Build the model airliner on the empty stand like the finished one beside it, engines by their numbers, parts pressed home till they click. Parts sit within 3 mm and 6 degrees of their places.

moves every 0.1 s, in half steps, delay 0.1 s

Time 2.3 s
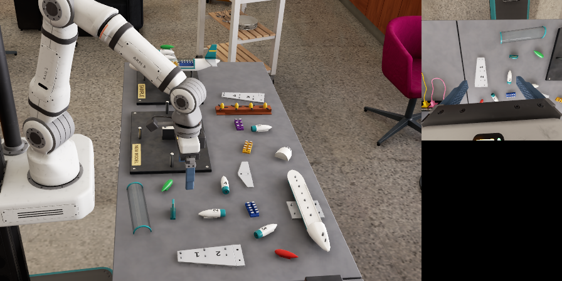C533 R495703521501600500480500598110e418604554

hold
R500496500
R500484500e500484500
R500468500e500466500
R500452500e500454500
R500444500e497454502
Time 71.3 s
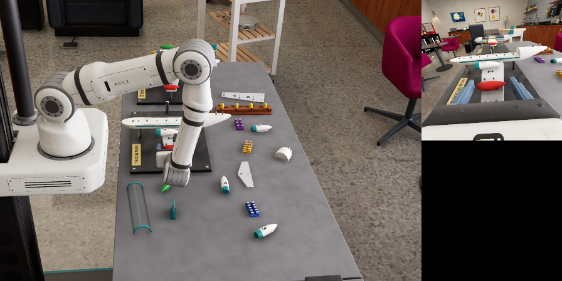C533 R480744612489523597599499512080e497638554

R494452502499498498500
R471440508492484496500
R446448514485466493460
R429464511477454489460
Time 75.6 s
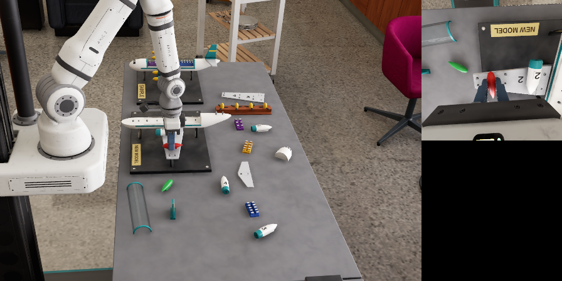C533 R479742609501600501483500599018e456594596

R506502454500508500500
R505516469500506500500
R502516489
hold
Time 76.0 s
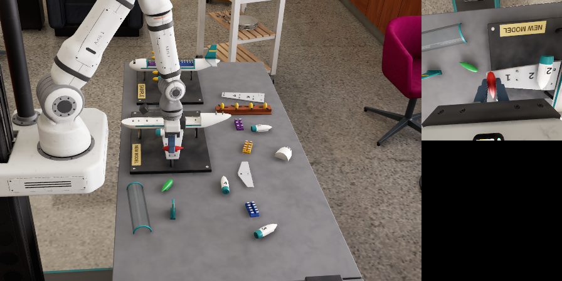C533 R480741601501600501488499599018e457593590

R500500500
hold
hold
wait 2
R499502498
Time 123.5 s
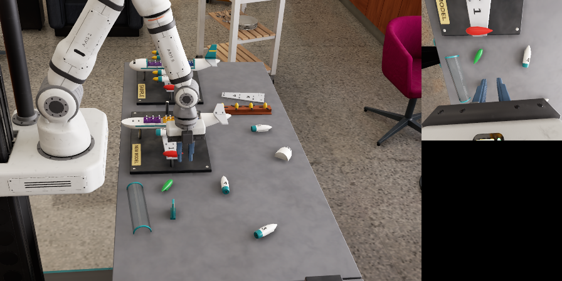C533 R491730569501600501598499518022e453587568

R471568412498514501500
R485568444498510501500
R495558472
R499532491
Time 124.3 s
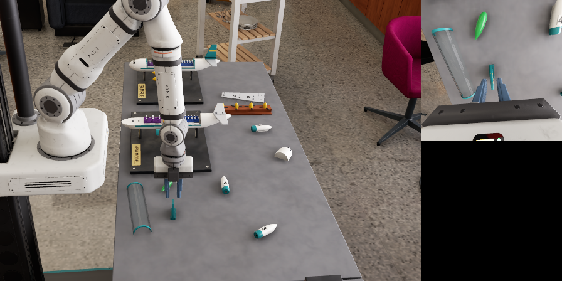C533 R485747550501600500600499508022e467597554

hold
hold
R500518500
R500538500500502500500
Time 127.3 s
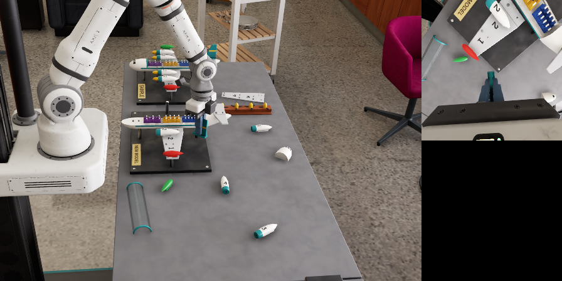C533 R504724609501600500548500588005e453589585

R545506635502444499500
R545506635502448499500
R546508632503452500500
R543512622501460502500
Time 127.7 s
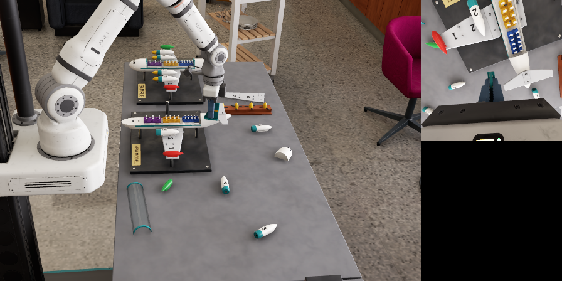C533 R513725636501600500512500599005e458597599

R537516606502466499500
R528520576502476499500
R517522547502486499500
R507516520
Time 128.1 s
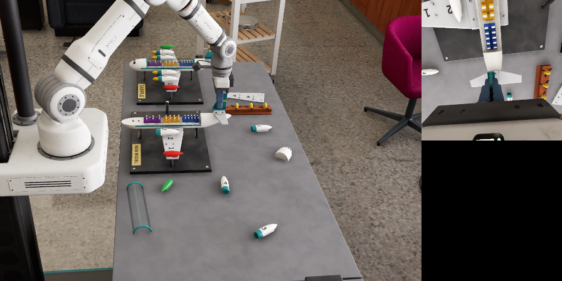C533 R519728655501600500490500600005e463607611

R502506506
hold
hold
hold
hold
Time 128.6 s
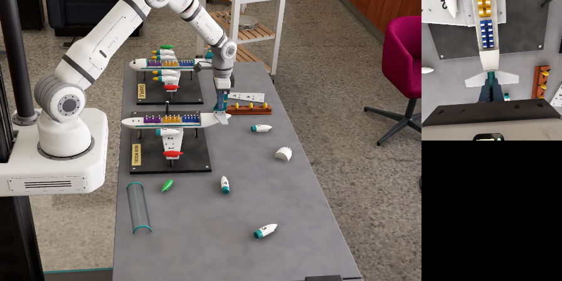C533 R520729657501600501489499599005e464610613

hold
R500504500
R500508500500498500500
R500508500
R499506498
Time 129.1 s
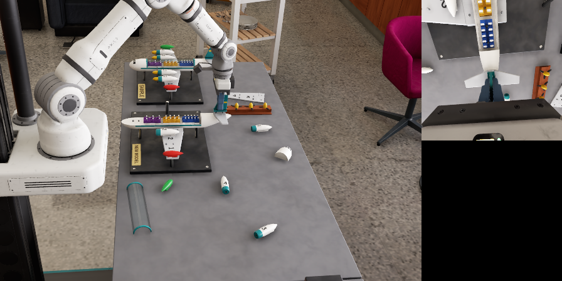C533 R520731657501600501488499599005e465610613

R499504498
R500504500
R501506502
R500506500
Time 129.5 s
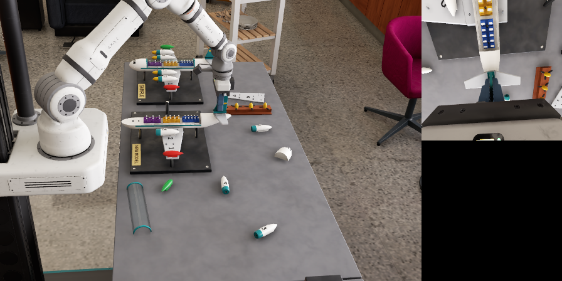C533 R520731657501600501488499599005e465611613

R500510500
R501514502
hold
hold
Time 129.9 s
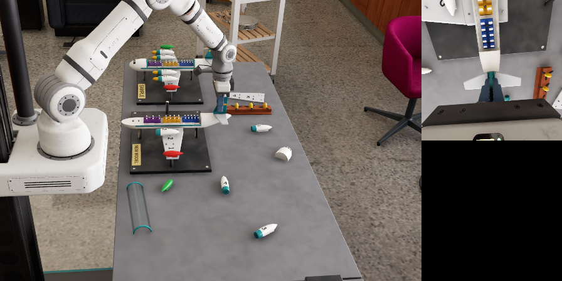C533 R520732657501600501488499599005e465611614

hold
R501514502
R501522502
R500528500
R502532499
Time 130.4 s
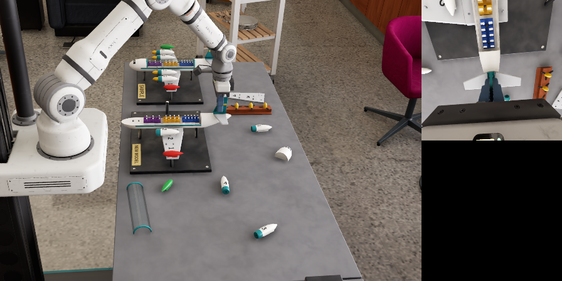C533 R520733657501600501488499599005e465612614

R503532500
R503530500
R503522500
R503514500
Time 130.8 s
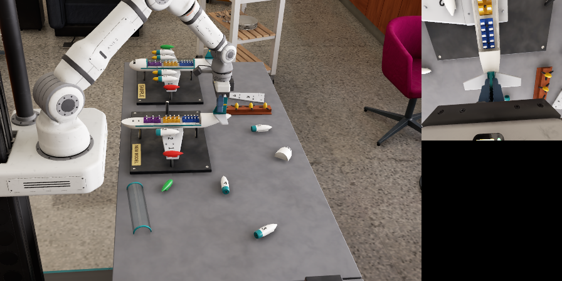C533 R520733657501600501488499599005e466612614

R503512500
hold
hold
R503504500
R503498500
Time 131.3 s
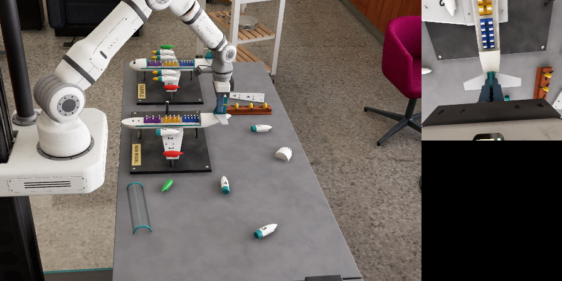C533 R520733657501600501488499599005e465612614

R503496500
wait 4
R503496500500500500511
hold
hold
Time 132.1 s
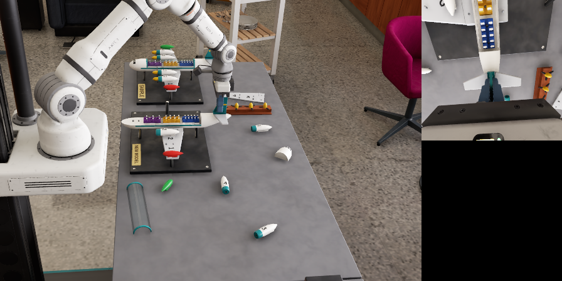C533 R520733657500600501488499599005e465611614

hold
hold
hold
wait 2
R499476498
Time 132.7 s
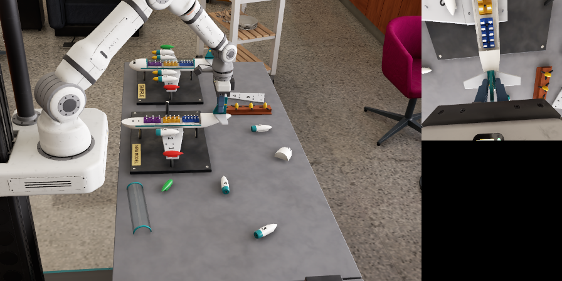C533 R520732657500600501488499599016e465611614

R499452498500500500540
R503422490500502500540
R509414474500506500540
R522426435500512500540
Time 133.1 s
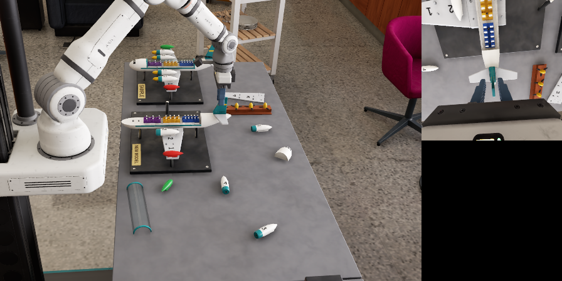C533 R520721656501600501489499599032e462607611

R534454397500518500540
R543474375500524500540
R545484374500526500540
R542488374498526501533
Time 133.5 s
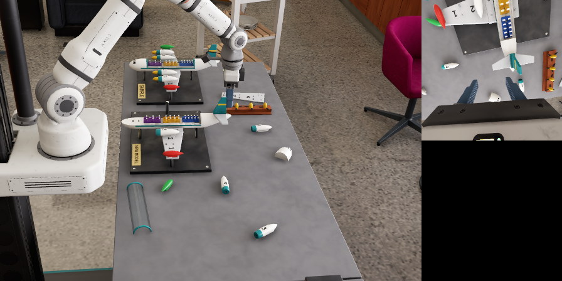C533 R528712635501600501503499600068e461599599

R544492372498526501500
R544496372497526500500
R544496372499524498500
R544496372499524498500
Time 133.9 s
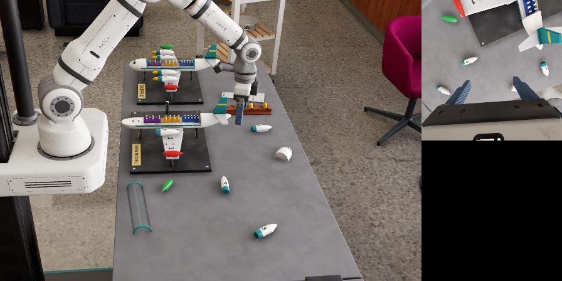C533 R537711609501600500521500598096e464597587

R544498372500526500500
R545500374500526500500
R545500374500524500500
R544500372497524500500
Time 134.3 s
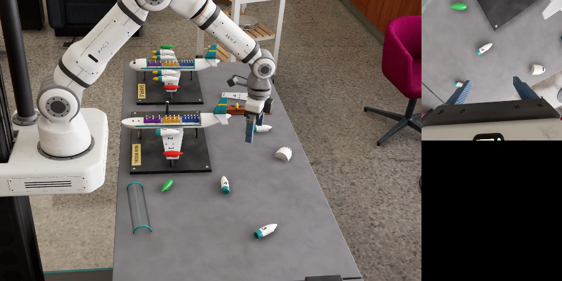C533 R546710583501600501538499593096e469598575

R544500372497524500500
R545500374499522498500
R544500372500520500500
R544500372500520500500
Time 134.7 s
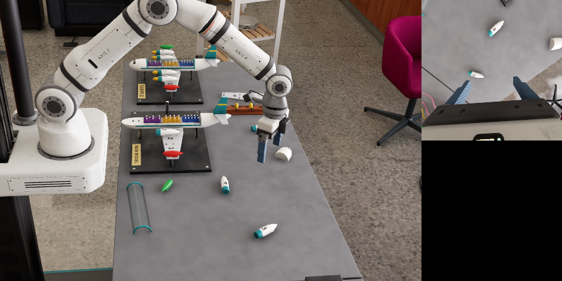C533 R555710557501600500552499585096e474603563

R543500375499520498500
R540502388499518498500
R533502402497516500500
R525504425498512501500
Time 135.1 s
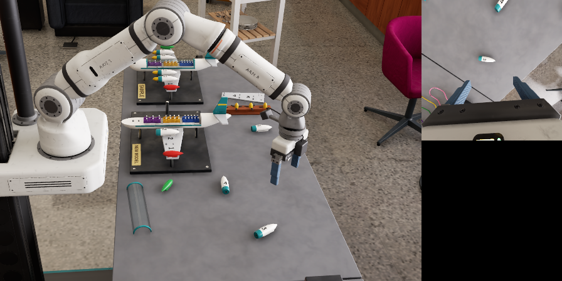C533 R564711533501600500563499577096e480611551

R517504448
R509502474500502500500
hold
hold
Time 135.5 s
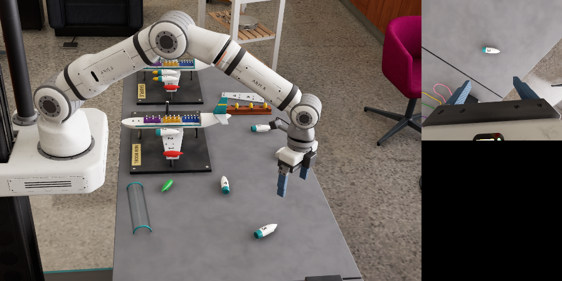C533 R567711523500600500566500575096e483617545

hold
hold
B498500503
B494500510
B489500519
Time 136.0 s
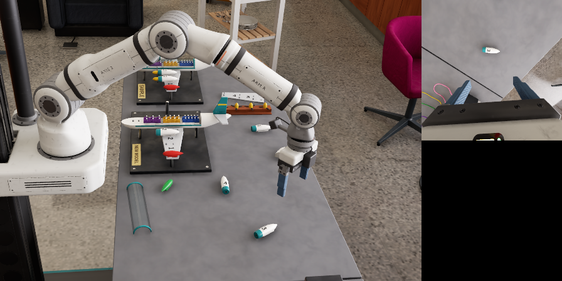C533 R567711523500600500566500575096e483617545

B485500529
R498498504 B480500538
B475501548
B471501559
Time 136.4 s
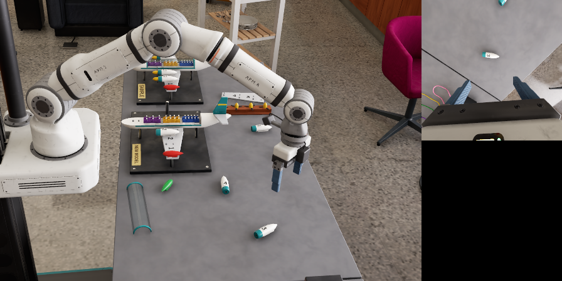C533 R563711529501600500563500577096e478617548

B468501570
R501500502 B464501582
R501500504 B460500594
B456500603
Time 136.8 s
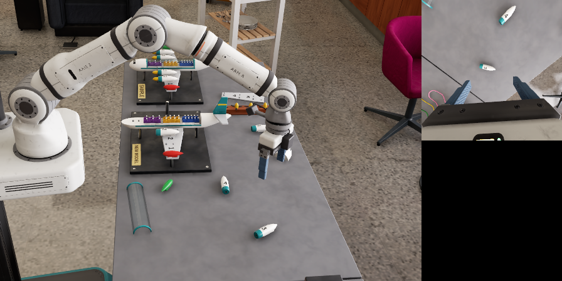C533 R553711545500600500555500584096e467617554

R498498501 B454501612
B451500620
R500500503 B449500630
B447499636
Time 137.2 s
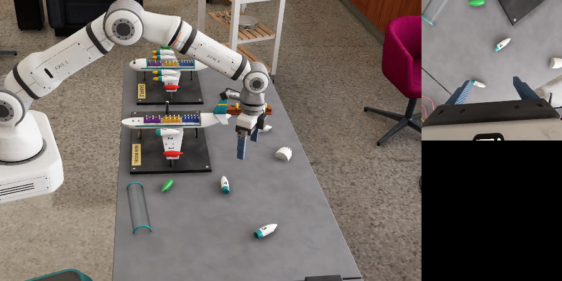C533 R536711568501600500540500592096e450617562

B447500639
B446500644
R500500500 B447500646
B446499649
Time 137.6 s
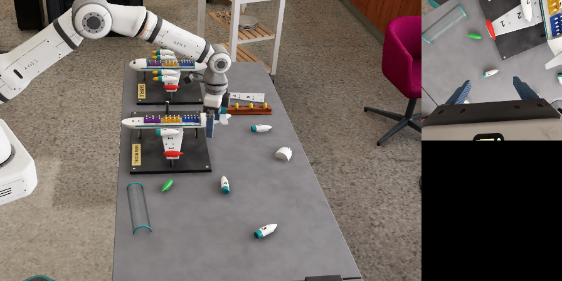C533 R509711595501600500518500598096e427617570

B446499651
B447500651
B447499652
B447499652
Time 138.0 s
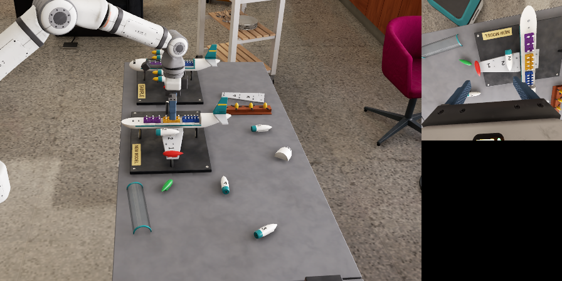C533 R476711618501600500493500600096e402617573

B448499648
B450501643
B452502639
B454501636
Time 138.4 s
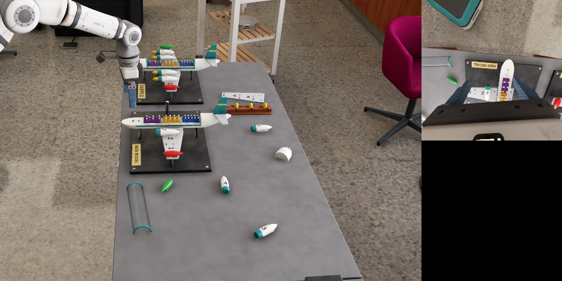C533 R438711632500600500469500595096e378617571

B454501632
B457503624
R502500499 B460504615
B464504611
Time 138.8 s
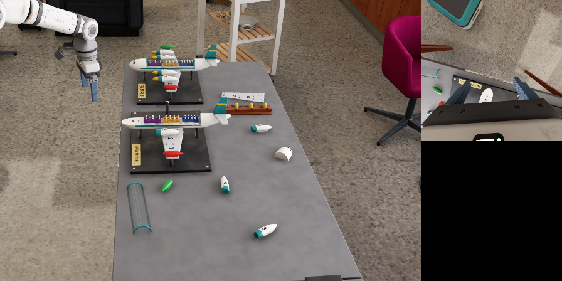C533 R404711638500600500450500586096e358617565

R502500499 B467505603
B471506595
R503502500 B475506585
B479507574
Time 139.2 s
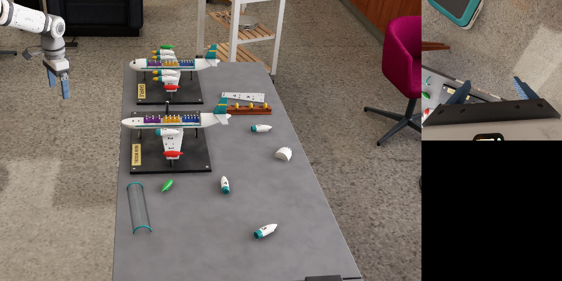C533 R378711638500600501437500577096e345616559

B484508561
R503500500 B489509548
hold
R503502500
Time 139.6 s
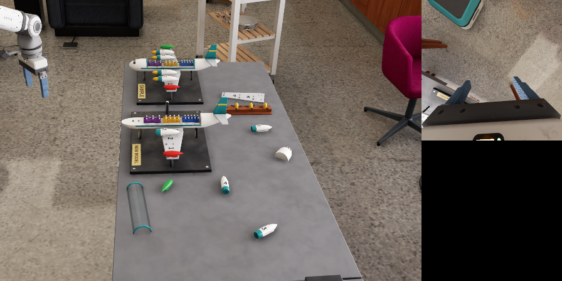C533 R361711639500600501429500570096e336616556

B501511513
R504500499 B505511506
B508512498
B510512490
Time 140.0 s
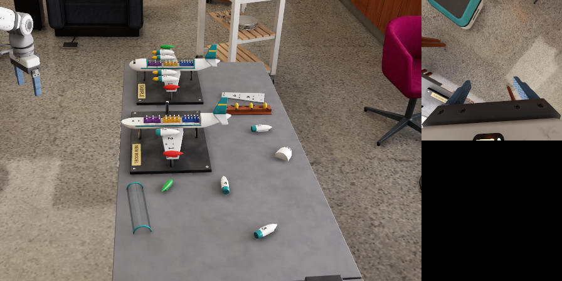C533 R355711641500600501426500567096e332616558

B513512485
B516511480
B518511475
R500502500500502500500 B521511470
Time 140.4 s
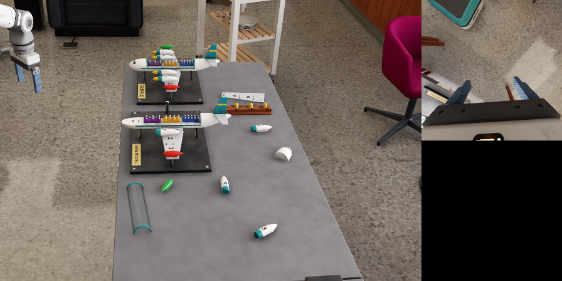C533 R354711646500600501426500567096e332617563

R502500499 B523510464
B526509457
R502500499 B528508451
B530507448
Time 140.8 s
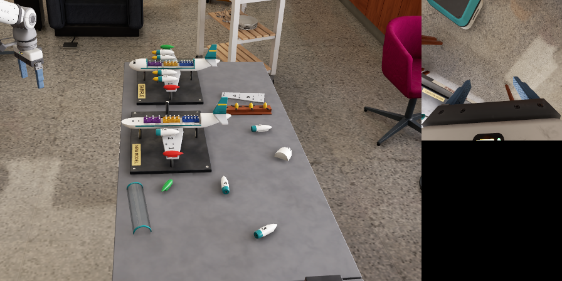C533 R355711655500600501427500568096e331617572

R502500499 B532505445
B534504442
R503500500 B537502442
B539501443
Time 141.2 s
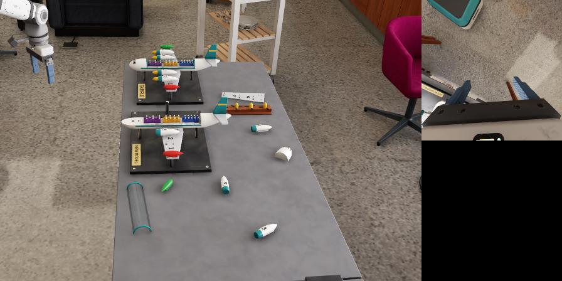C533 R363711665500600501431500572096e335616583

B540499444
B541498445
B543496447
B545494452
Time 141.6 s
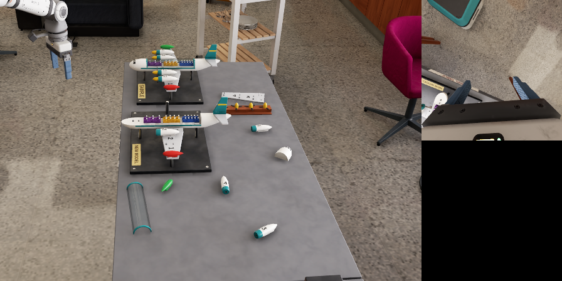C533 R377711676500600501438500578096e342617597

B547493453
B549492458
B549491463
B550490469
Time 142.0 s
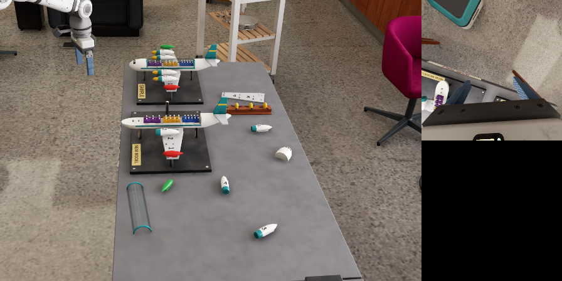C533 R396711686500600501447500585096e353616611

B551489476
R498500501 B551489480
B552488480
B553487479
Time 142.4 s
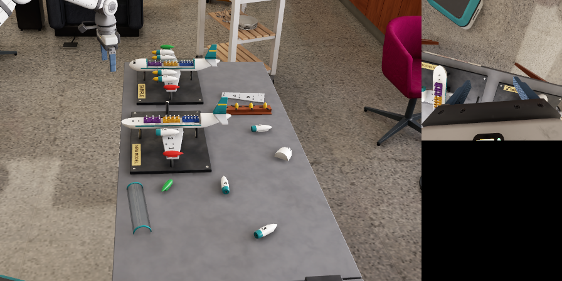C533 R416711696500600501456500590096e364616627

B555487478
B556486476
B557486476
B557485476
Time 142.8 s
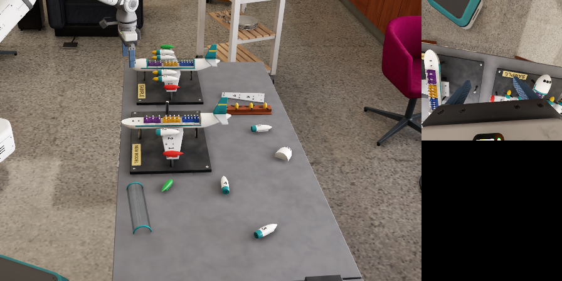C533 R433711707501600500464500593096e376617643

B558484476
B558484476
B558483475
B557483476
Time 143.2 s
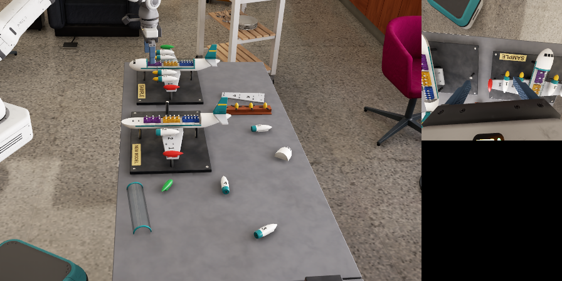C533 R453711717501600500472500596096e390616658

B557482477
B555481478
B555481478
B553480478
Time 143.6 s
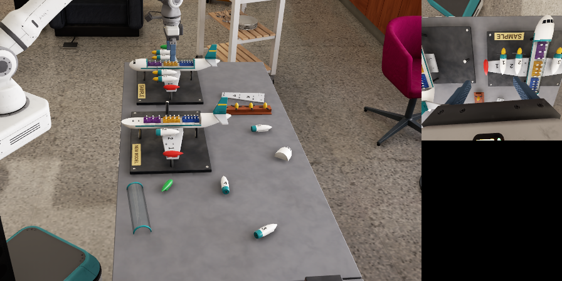C533 R473711725501600500481500598096e405616672

B552479479
B551479480
B550478482
B548478483
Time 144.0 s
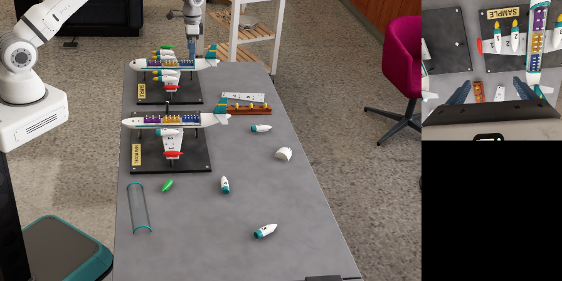C533 R493711731501600500490500599096e421617683

B546477483
B545476485
B543476486
B541475488
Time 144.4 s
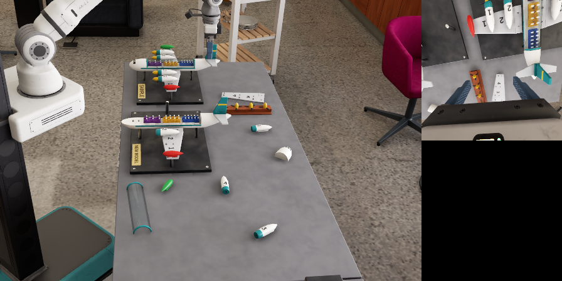C533 R510711734501600500497500600096e435617693

R500500500 B538475490
B536474492
B534473492
B532473494
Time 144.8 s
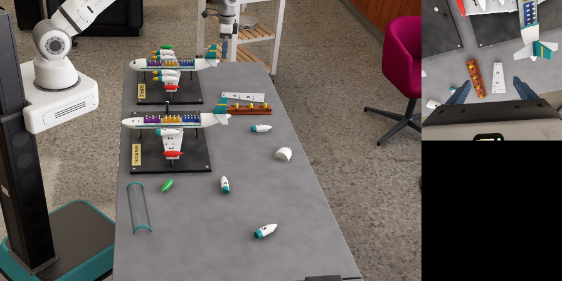C533 R526711737501600500504500600096e448617700

B529472495
B527472497
B524471499
B522471501
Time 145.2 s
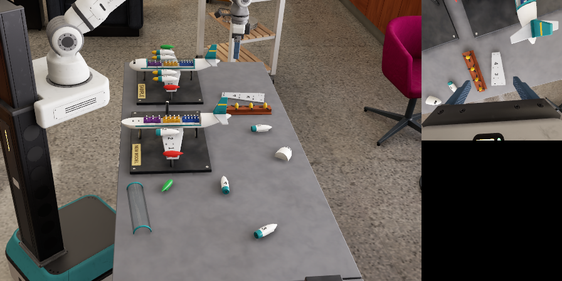C533 R538711737501600500509500600096e458617705

B519470503
B517470505
B514470507
B511469508
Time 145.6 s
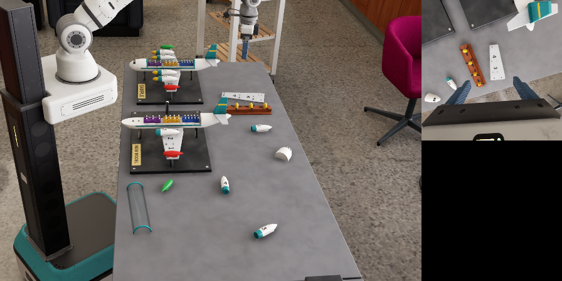C533 R546711738501600500513500599096e465617708

B508469510
R497498500 B506468512
hold
hold
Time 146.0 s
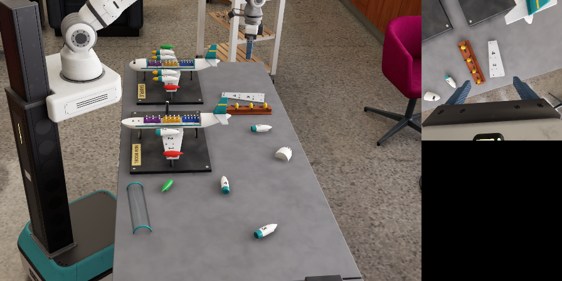C533 R550711738501600500514500599096e468617710

hold
hold
hold
hold
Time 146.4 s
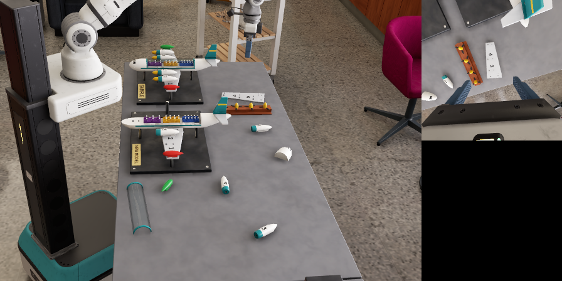C533 R549711742501600500512500599096e468617711

hold
R517490500 B500500500
R538486498
R564504496
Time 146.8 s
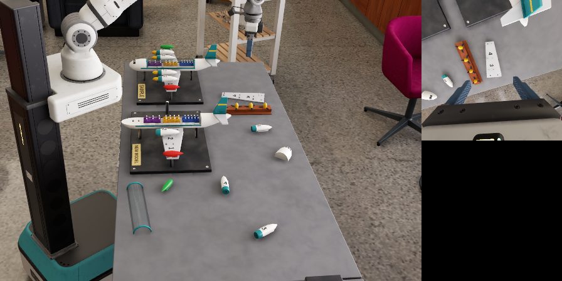C533 R551710742501600500512500599096e469617712

R576534497500498500500
R566576497
R545614497
R523632498502500499500
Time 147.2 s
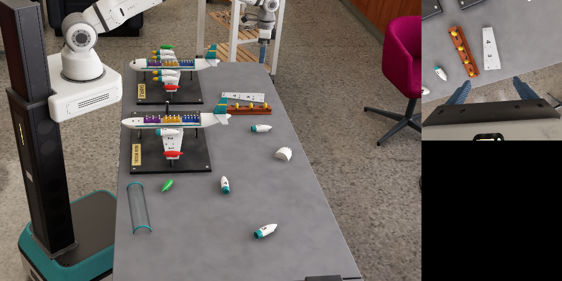C533 R564720741500600500511500599096e478633712

R513634498
R509626499
R504614499
R503588500
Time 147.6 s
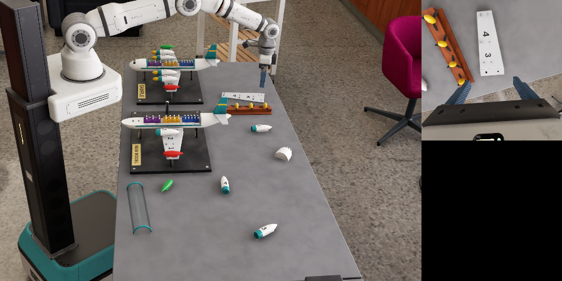C533 R567746741500600501511499599096e484651713

R500566500
R500534500
hold
R500498500
